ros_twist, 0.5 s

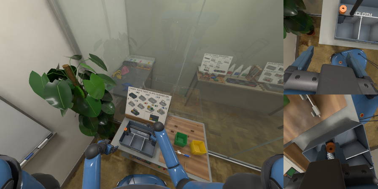R 402 -110 174, 0 0 -100, -79 61 0, 25. L 345 229 238, 42 -9 -90, -39 -92 -9, 94. Base. Camera 110 0 994, 71 0 -70, 0 -100 0

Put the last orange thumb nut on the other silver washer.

right_twist: {linear: {x: 0.001, y: -0.001, z: -0.002}, angular: {x: 0.00, y: 0.00, z: 0.00}}
right_gripper: {position: 0.036}
left_twist: {linear: {x: 0.006, y: -0.003, z: 0.014}, angular: {x: -0.05, y: 0.04, z: 0.12}}
left_gripper: {position: 0.054}
cmd_vel: {linear: {x: 0.000, y: 0.000}, angular: {z: 0.000}}
